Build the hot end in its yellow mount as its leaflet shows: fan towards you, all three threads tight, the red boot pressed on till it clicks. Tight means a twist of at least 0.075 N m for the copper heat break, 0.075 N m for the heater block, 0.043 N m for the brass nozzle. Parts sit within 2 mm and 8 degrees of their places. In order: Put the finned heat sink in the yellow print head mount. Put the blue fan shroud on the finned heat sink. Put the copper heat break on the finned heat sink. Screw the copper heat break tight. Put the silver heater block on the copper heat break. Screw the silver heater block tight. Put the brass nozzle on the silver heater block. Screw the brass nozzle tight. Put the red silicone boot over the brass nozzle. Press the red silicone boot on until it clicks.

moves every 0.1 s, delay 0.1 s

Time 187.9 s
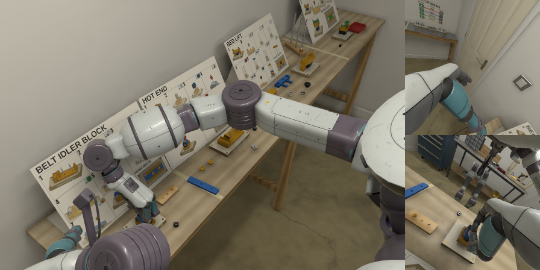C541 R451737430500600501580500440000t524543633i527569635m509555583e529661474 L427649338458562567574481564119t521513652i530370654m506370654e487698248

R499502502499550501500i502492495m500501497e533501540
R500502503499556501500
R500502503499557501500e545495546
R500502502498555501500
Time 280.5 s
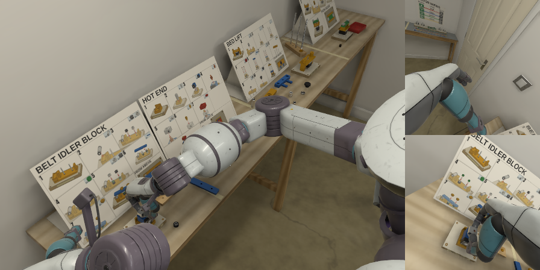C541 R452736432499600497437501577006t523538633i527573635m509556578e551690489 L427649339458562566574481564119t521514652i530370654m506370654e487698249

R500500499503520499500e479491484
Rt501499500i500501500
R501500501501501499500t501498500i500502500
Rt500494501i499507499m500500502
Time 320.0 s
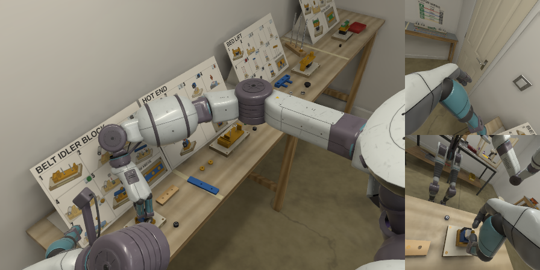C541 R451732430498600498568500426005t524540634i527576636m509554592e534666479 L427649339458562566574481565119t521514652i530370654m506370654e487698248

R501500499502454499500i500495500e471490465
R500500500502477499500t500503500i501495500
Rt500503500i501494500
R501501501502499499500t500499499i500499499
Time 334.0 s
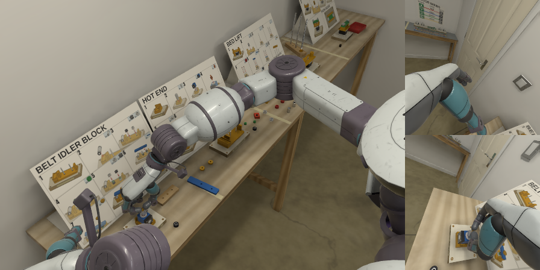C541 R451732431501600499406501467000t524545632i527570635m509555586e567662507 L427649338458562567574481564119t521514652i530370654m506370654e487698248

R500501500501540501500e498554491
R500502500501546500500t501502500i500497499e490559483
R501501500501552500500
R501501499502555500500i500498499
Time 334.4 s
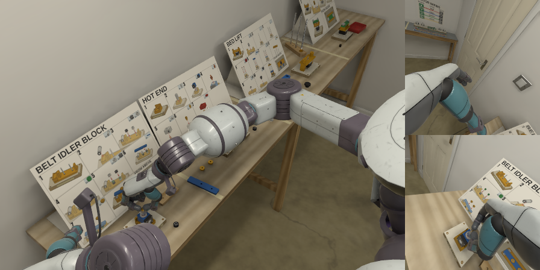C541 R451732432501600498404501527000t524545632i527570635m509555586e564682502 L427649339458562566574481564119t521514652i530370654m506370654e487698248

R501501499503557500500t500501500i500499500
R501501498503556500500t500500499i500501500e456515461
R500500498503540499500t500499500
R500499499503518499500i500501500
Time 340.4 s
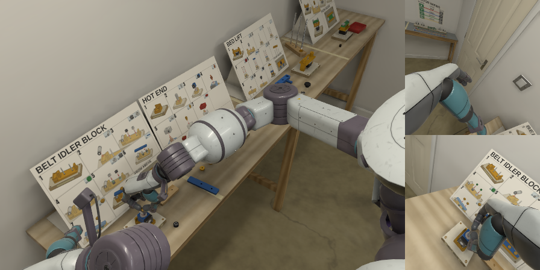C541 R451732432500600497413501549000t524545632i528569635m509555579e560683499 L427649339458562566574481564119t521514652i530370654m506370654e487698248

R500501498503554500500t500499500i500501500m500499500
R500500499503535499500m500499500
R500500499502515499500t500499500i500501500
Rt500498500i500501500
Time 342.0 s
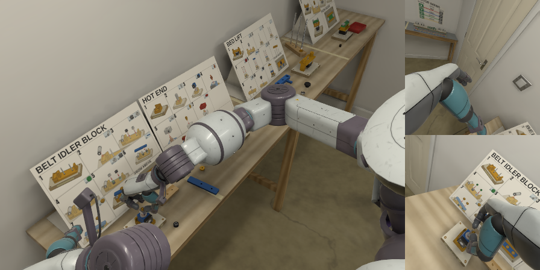C541 R451732431501600502401501514006t524539633i527577635m509554593e564679503 L427649339458562567574481564119t521514652i530370654m506370654e487698248

R499500500497454500500e514461516
R499499500498459500500e506462510
R499498501498464500500e500473504
R499499500498466500500e497487500
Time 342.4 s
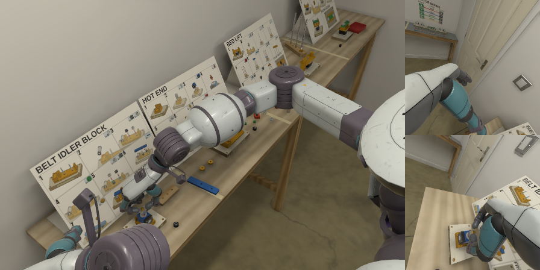C541 R451732431500600502410501457006t524539633i527577635m509554593e567665507 L427649338458562566574481564119t521514652i530370654m506370654e487698248

R498499500498466500500
R498500500498466500500
R499500499498466499500
R500501499499463499500e481514486
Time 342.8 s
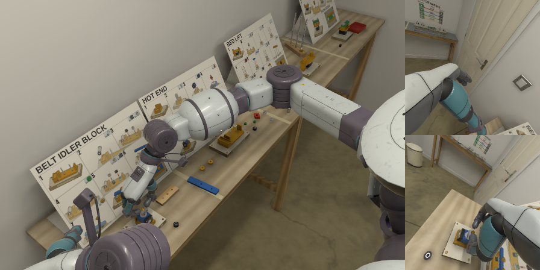C541 R450732431500600501439500421006t524539633i527577635m509554593e563668504 L427649339458562566574481564119t521514652i530370654m506370654e487698248

R500500498499459499500
R499500498500455499500
R499500497500450499500e458506467
R500501497500444499500i499501501
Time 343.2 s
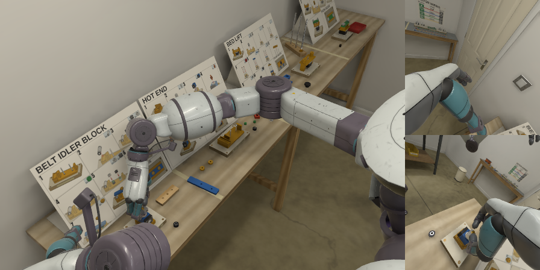C541 R450732431499600500496500400006t524539633i527577635m509554593e551673495 L427649339458562566574481565119t521514652i530370654m506370654e487698248

R500500498500441499500e448496454
R501500497501440498500t501502500i500499500
R501499498502440499500t501505500i501496500e455486453
R502501498502441499500i501495500e461480457
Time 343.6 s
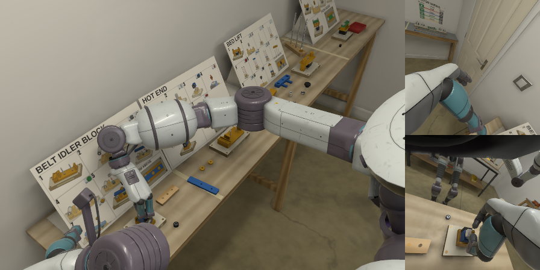C541 R451733430498600498570500429004t524541633i527576635m509554593e534671478 L427649339458562566574481565119t521514652i530370654m506370654e487698248

R501500499502458498500t500504500i501495500
R500500499502480498500t499503500i500495500
Rt500499499i500499499
Rt500502498i500497498m500500498
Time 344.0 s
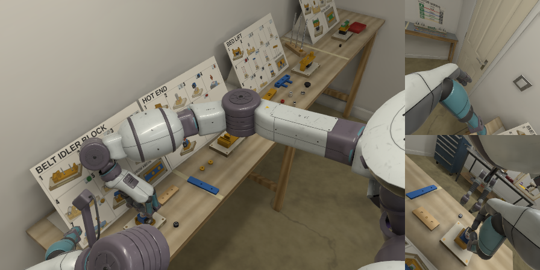C541 R451733430500600499592500460000t524544633i527571636m509554593e527667471 L427649338458562566574481564119t521514652i530370654m506370654e487698248

R500501500501509500500m500500496
R500501500501520500500
R500501501500535500500m500500496e518506523
R499501501500547500500
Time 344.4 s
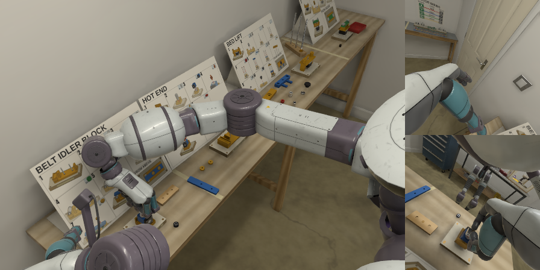C541 R451733429500600501579500439000t524545632i527570634m509555588e530668475 L427649338458562567574481564119t521514652i530370654m506370654e487698248

R499500502499555501500t501502500i500498500e537507542
R500501502499557501500
R500500502499558501500t501503500m500500499e550502547
R500501502498557501500t501504499i501497499m500500498
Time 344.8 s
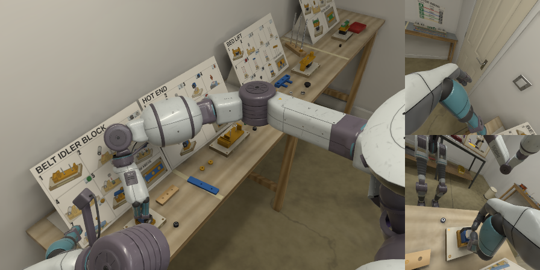C541 R450733430501600502524502403000t524545632i527569635m509555587e541670487 L427649339458562567574481564119t521514652i530370654m506370654e487698248

R500500502498553502500i501496499m500500498e544493537
R501501501498547502500t501505498i501495498m500500498
R501501501498543502500m500500498
R501501501499538502500t501506498i500494497m500500498e525483518
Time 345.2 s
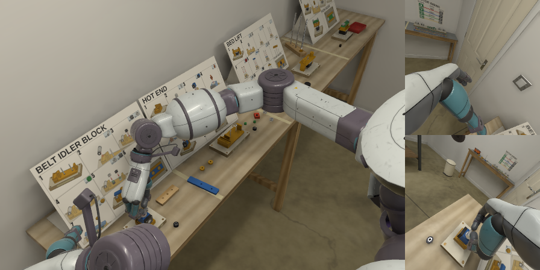C541 R450733431501600501455502411000t524545633i528569635m509555584e557667501 L427649339458562567574481564119t521514652i530370654m506370654e487698248

R501501501499535502500
R501501500499533501500t501507498i501493497m500501498
R501501500499532501500e510492506
R501501500500532501500t502508497i502492496m500501498e507510503
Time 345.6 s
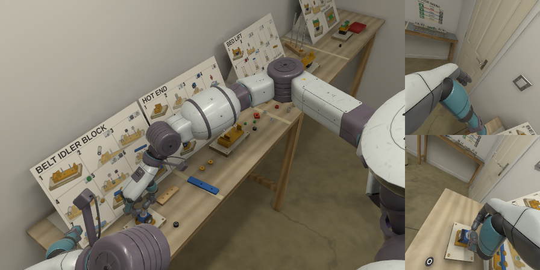C541 R450732431501600500415500447000t524546633i527569636m509555581e566660507 L427649339458562567574481564119t521514652i530370654m506370654e487698248

R501502500501533501500e508529502
R501502500501536501500e504544497
R501502500501542500500i501491495m500500498e497552490
R501502500501549500500
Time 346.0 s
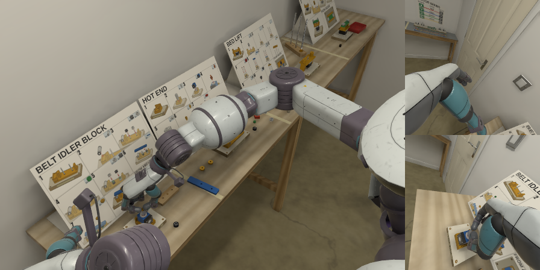C541 R451732431500600499401500486000t524546633i528569636m509556580e567669507 L427649339458562566574481564119t521514652i530370654m506370654e487698248

R501501500501554500500
R501501499502556500500t501506498i501493497
R501501498502557500500t500502499i500498499e457515465
R501501498503554500500t500499500i500501500m500500501
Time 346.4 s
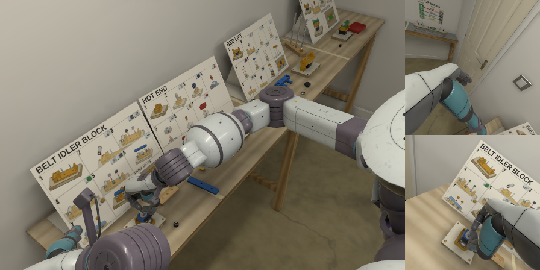C541 R451733431500600497424502565000t524546633i527569636m509556579e556683496 L427649339458562566574481564119t521514652i530370654m506370654e487698248

R500500499503536499500
R500499499t500499500i500501500
R501499501502503499500t500499500i500501500
R501499501t501497500i500504500
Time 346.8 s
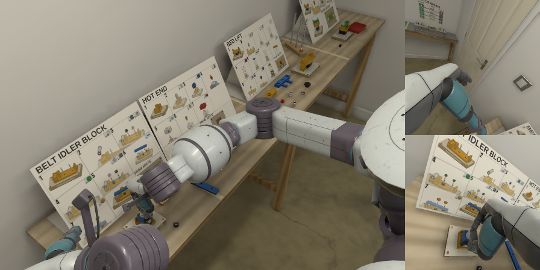C541 R451732431500600499448501585000t524544633i527571636m509556580e548686489 L427649338458562566574481564119t521514652i530370654m506370654e487698248

Rt500494500i499507500m500499504
Rt500496500m500499508
Rm500499509
Rm500500507
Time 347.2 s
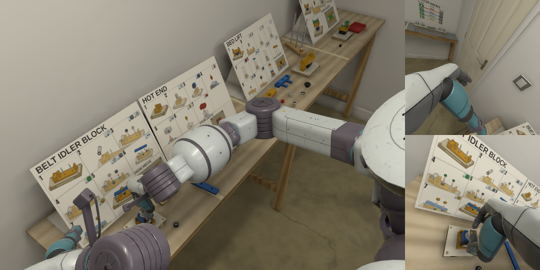C541 R451732431500600500448500585006t524539633i526578636m509554587e548686489 L427649338458562566574481564119t521514652i530370654m506370654e487698248

R500500500500496500500m500500505
R500500500500477500500e517490517
R499500501500456500500
R500499502499444500500m500500501e542485536
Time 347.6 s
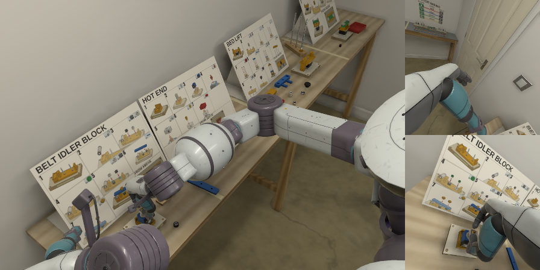C541 R451732431501600501425500567007t524539633i526578636m509554592e554683494 L427649338458562567574481564119t521514652i530370654m506370654e487698248

R501500501498442500500
R499498501498445501500e535480528
R498499499498449501500e524472521
R498499499498454501500e513460515
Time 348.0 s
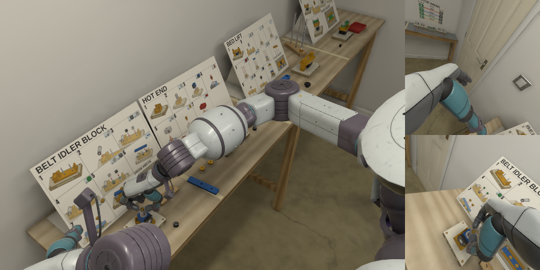C541 R451732431501600502400501497006t524539633i526578636m509554593e566675505 L427649339458562566574481564119t521514652i530370654m506370654e487698248

R499499500497459500500e506462509
R499497502497464500500
R499499501497466500500
R499501499498466500500e494507496
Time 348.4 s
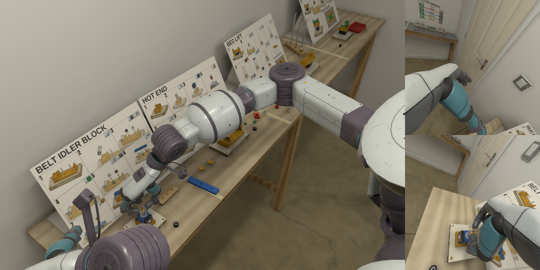C541 R451732431500600501415501447006t524539633i526578636m509554593e567665507 L427649338458562566574481564119t521514652i530370654m506370654e487698248

R498500499498465500500e489507493
R498499499499464500500e484505490
R499499499499462500500
R500499498500458499500
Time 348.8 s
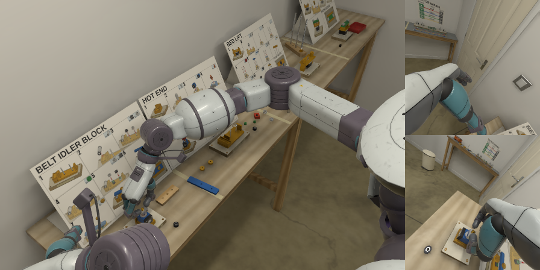C541 R450732431499600501451500413006t524539633i526578636m509554593e561668503 L427649339458562566574481564119t521514652i530370654m506370654e487698248

R500500498500455499500e465511474
R499500497500449499500
R499500497500444498500e451501458
R500500497500440498500
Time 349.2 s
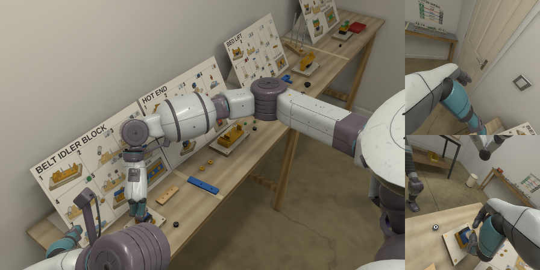C541 R451732431499600500518500402006t524539633i526578636m509554593e546672491 L427649339458562566574481565119t521514652i530370654m506370654e487698248

R500499497501440499500t500501500i500498499e450492451
R501501497501440499500t501505500i501494500
R501500498502442499500t500505500e461476457
R501500499502460498500i501495500
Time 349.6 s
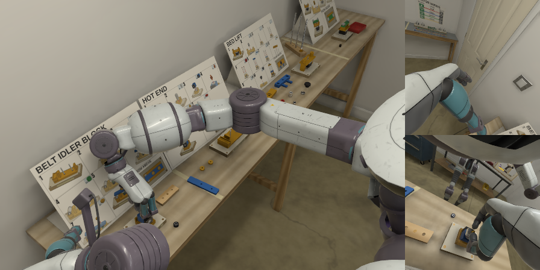C541 R451733430498600498579500438002t524542633i527574636m509554593e533670478 L427649339458562566574481565119t521514652i530370654m506370654e487698248

R500498500t500498500i500499499e488483486
R501501501502496499500t500500499i500497498m500500499
R500500501501500500500t501503498i501495497m500500496
R500501500501509500500t501507497i502492497
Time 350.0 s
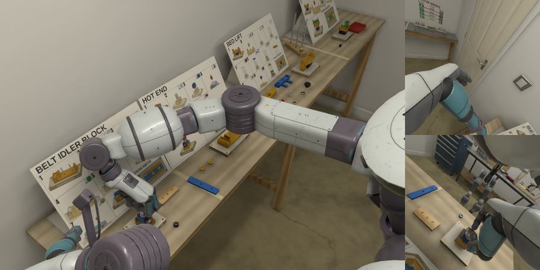C541 R451733430500600500592500460000t524543633i527571635m509554592e527664471 L427649339458562566574481564119t521514652i530370654m506370654e487698248

R499501499500521500500m500500496
R499501500500537500500m500500496e517507523
R499502501500549500500t501507498m500500496
R499502503499555500500i500494498m500500496
